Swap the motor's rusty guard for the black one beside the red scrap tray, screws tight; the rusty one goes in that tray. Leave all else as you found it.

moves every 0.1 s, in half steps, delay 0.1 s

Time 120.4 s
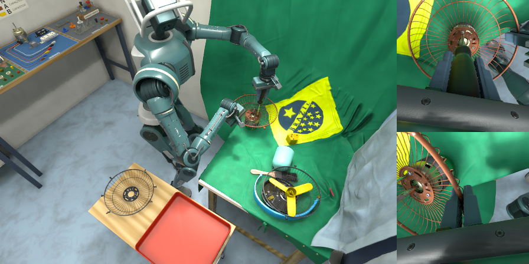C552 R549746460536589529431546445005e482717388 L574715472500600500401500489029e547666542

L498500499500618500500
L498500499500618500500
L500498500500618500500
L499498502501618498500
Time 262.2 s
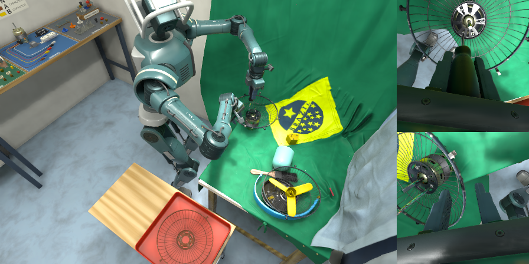C552 R544735455532591527430542442035e508669370 L563716478500600500536500407029e547658551

L500502500499388502500
L500504500499408502500
L500508500500482500500
L500510500500564500500e501496498
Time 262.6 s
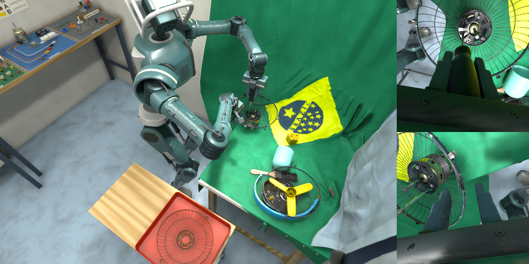C552 R544735455532591527430542442035e508669370 L563716478500600500588500453029e546660552

L500508500500604500500e501494498
L498506499500616500500e501496498
L498506499500620500500
L499506502500620500500
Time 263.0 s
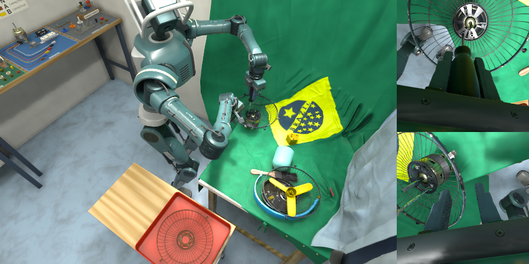C552 R544735455533591527430542442035e508669370 L563717478500600500531500405029e547659551

L499506502498620499500
L499506502500620500500
L500506500500620500500
L500506500500618500500
